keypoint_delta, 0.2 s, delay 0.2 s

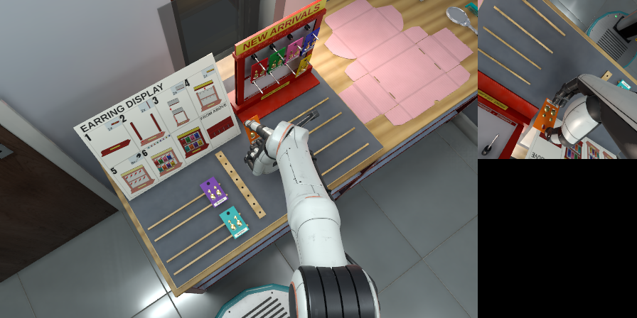R 49 984 456, -48 53 70, 29 85 -44, 64, tips 20 22 177, 34 106 178, 9 110 178, -14 61 79, -31 59 72. Base. Camera 1096, 0 93 36, 100 0 0

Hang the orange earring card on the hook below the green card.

R552524541499453502474442541t502517498i499494499m500492498r500500500l501500500 B500500500
